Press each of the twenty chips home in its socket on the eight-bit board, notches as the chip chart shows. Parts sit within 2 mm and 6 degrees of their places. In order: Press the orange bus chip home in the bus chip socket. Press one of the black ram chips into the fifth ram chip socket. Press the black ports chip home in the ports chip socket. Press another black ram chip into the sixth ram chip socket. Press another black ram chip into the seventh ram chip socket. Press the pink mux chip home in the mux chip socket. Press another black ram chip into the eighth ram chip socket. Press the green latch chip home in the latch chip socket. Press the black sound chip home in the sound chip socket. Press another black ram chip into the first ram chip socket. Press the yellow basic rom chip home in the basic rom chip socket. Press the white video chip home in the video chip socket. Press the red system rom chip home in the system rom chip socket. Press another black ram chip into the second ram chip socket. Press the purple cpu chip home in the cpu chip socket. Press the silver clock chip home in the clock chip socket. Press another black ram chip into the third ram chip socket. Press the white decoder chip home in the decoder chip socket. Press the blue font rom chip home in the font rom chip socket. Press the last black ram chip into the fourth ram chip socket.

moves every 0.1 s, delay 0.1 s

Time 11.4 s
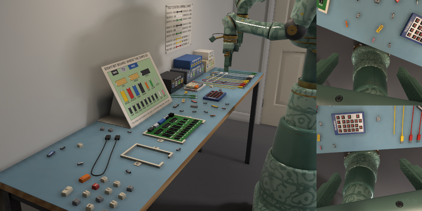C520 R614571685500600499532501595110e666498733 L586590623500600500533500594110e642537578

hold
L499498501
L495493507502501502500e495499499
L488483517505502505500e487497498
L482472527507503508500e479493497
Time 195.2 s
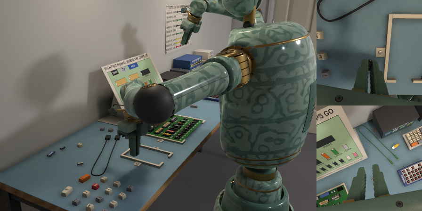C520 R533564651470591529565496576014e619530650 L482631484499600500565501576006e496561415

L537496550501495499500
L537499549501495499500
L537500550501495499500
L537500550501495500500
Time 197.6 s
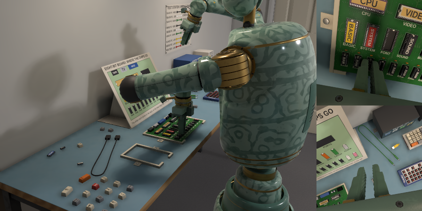C520 R533564651470591529565497576014e619530650 L525642546500600500547500588006e480576491

L500504500
L500508500
L500511499
L500514499
hold
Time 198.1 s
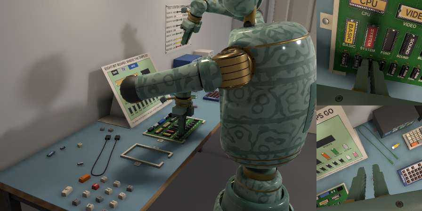C520 R533564650470591529565497576014e618530650 L525643546500600500547500588006e480576491

L500514499
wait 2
L500508499
L500503499500499500510
L500501499500499500508
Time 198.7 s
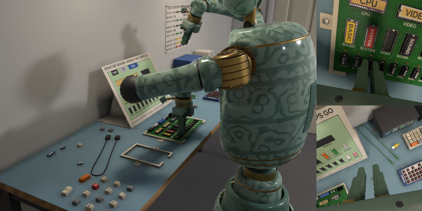C520 R533564651470591529565497576014e618530650 L525643546500600500547500588007e480576491

hold
hold
L500500500
L500494500e499499500
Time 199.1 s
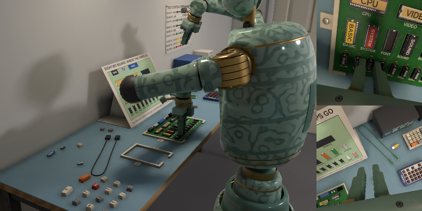C520 R533564651470591529565497576014e619530650 L525643546500600500547500588014e480576491

L499486499500502500500e497494499
L493477495500508500500
L484472489500516500504
L470476481500525500500
